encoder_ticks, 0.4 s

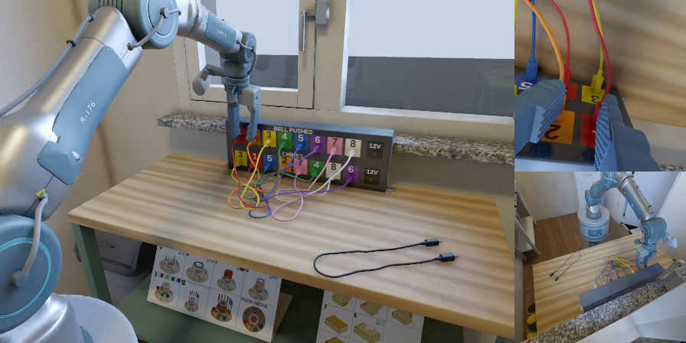R joints -19 47 62 9 63 -1, 715 265 136, 10 18 -98, -29 95 14, 34. Torso joints 68. Base. Camera -6 -451 460, 68 61 -40, 66 -75 -3
1837,2580,2748,2147,2762,2036,34,68,0,0,2048

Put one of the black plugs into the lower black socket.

1936,2498,2893,2162,2681,2030,34,67,0,0,2048
